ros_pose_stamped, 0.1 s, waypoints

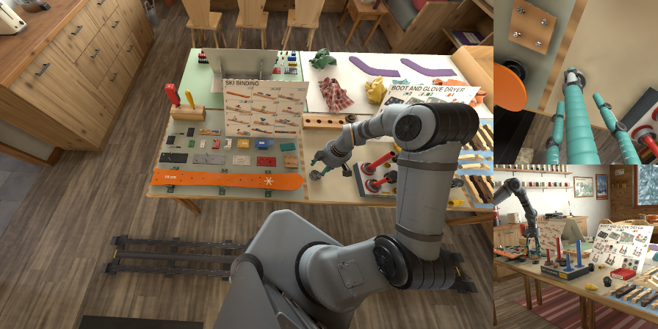R 469 113 67, 0 0 -100, 98 18 0, 74. Base. Camera -9 206 828, 35 25 -90, 58 -81 0
pose: {position: {x: 0.4689, y: 0.1132, z: 0.0675}, orientation: {x: 0.642, y: 0.767, z: 0.001, w: 0.001}}
gripper: {position: 0.0735}
base: {forward: 0.0000, left: 0.0000, turn_left: 0.000}

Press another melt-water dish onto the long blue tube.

pose: {position: {x: 0.4677, y: 0.1157, z: 0.0663}, orientation: {x: 0.642, y: 0.767, z: 0.003, w: -0.001}}
base: {forward: -0.0002, left: 0.0003, turn_left: -0.001}
